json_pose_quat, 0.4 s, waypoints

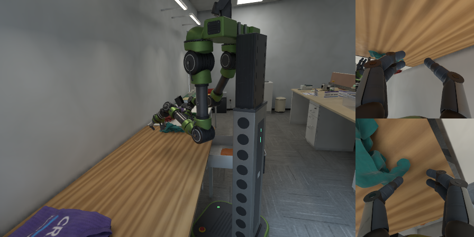R 591 -409 826, 0 0 -100, -17 -99 0, 48, tips 0 -33 146, 12 32 147, -12 32 147. L 537 88 950, 50 -36 -79, 61 79 3, 39, tips 0 28 145, 12 -27 146, -12 -27 146. Base. Camera -444 1118 1411, 58 -77 -27, -80 -59 -6
{"right": {"position": [0.591, -0.409, 0.826], "rotation": [0.000, -0.996, 0.086, -0.001], "gripper": 0.048, "thumb": [0.000, -0.033, 0.146], "index": [0.012, 0.032, 0.147], "middle": [-0.012, 0.032, 0.147]}, "left": {"position": [0.537, 0.088, 0.950], "rotation": [0.313, 0.309, 0.893, -0.094], "gripper": 0.039, "thumb": [0.000, 0.028, 0.145], "index": [0.012, -0.027, 0.146], "middle": [-0.012, -0.027, 0.146]}, "base": [0.000, 0.000, 0.000]}

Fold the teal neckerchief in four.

{"right": {"position": [0.608, -0.397, 0.832], "rotation": [0.001, -0.940, 0.343, 0.003], "thumb": [0.000, -0.034, 0.146]}, "left": {"position": [0.536, 0.088, 0.950], "thumb": [0.000, 0.029, 0.145]}}
